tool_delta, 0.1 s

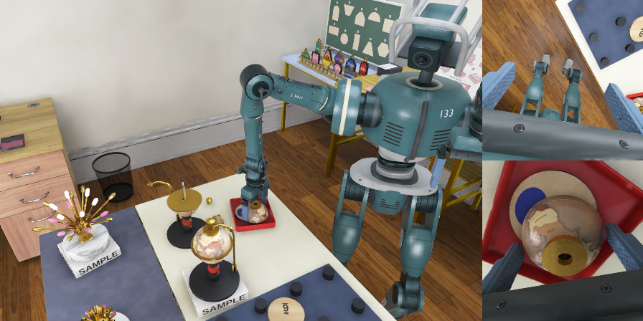R 46 908 1043, 0 100 0, 62 0 79, 101. L 460 467 606, 0 100 0, -96 0 28, 110. Base. Camera 1723, 0 55 83, 100 1 0

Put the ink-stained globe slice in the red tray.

R500500500500500500509 B500500500
